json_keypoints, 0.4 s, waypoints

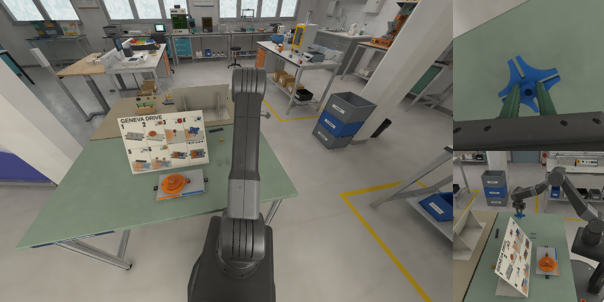R 699 8 72, 0 0 -100, -100 -7 0, 25. Base. Camera -86 15 675, 70 13 -70, 19 -98 0
{"arm": {"points": [698.1, 8.3, 192.4, 720.9, 9.7, 72.5, 676.3, 6.6, 72.3]}, "base": [0.0, 0.0, 0.000]}

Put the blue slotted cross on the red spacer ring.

{"arm": {"points": [635.2, 43.5, 234.3, 645.4, 45.4, 114.3, 625.7, 41.1, 114.3]}}
